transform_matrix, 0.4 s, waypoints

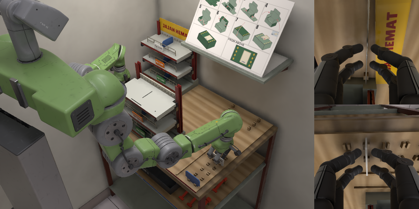R 546 -328 896, 4 20 -98, -98 21 0, 16, tips 18 -16 147, 18 16 146, -18 16 146, -18 -16 146. L 654 298 930, -1 0 -100, 98 -21 -1, 13, tips 18 14 146, 18 -14 146, -18 -14 146, -18 14 146. Base. Camera -390 -763 2062, 60 48 -64, 58 -81 -6
right matrix: -0.202 -0.978 0.045 0.546 -0.957 0.207 0.201 -0.328 -0.206 -0.002 -0.979 0.896; gripper: 0.016; thumb: 0.018 -0.016 0.147; index: 0.018 0.016 0.146; middle: -0.018 0.016 0.146; ring: -0.018 -0.016 0.146
left matrix: 0.205 0.979 -0.008 0.654 0.979 -0.205 0.003 0.298 0.001 -0.009 -1.000 0.930; gripper: 0.013; thumb: 0.018 0.014 0.146; index: 0.018 -0.014 0.146; middle: -0.018 -0.014 0.146; ring: -0.018 0.014 0.146
base: 0.000 0.000 0.000

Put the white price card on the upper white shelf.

right gripper: 0.006; thumb: 0.019 -0.010 0.147; index: 0.018 0.011 0.146; middle: -0.018 0.011 0.146; ring: -0.018 -0.012 0.146
